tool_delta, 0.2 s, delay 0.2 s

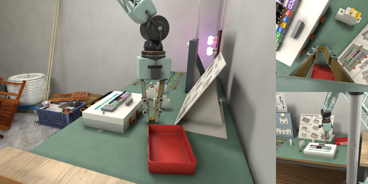R 58 319 661, 0 100 0, 99 0 11, 26. Base. Camera 1202, 0 31 95, 100 0 0

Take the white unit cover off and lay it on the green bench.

R500500496500500500512 B500500500
